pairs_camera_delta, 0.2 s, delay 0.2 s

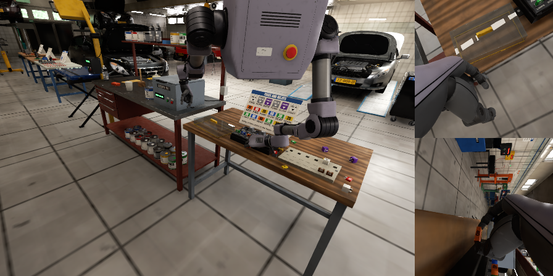R 264 49 1235, -21 17 96, -97 -12 -19, 12, tips 14 28 124, 22 66 126, 5 43 69, -11 40 62, -27 38 56. L -157 -235 1352, -30 95 -9, -54 -25 -80, 24, tips 15 -20 124, 23 -73 125, 5 -44 74, -11 -40 66, -27 -38 59. Base. Camera 631, 4 -89 -46

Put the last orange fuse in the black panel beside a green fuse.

R: position x=+0 y=-75 z=+1 rotation rx=-15.1 ry=-2.9 rz=+7.1 grip=-12 thumb thumb_x=+2 thumb_y=+10 thumb_z=-2 index index_x=-1 index_y=-9 index_z=-2 middle middle_x=+0 middle_y=+0 middle_z=-5 ring ring_x=+0 ring_y=+1 ring_z=-4 little little_x=+0 little_y=+1 little_z=-3 | L: position x=+0 y=+0 z=+0 grip=+1 thumb thumb_x=+0 thumb_y=+0 thumb_z=+0 index index_x=+0 index_y=+0 index_z=+0 middle middle_x=+0 middle_y=+0 middle_z=+1 ring ring_x=+0 ring_y=+0 ring_z=+0 little little_x=+0 little_y=+0 little_z=-1 | base forward=+0 left=+0 turn_left=+0.0
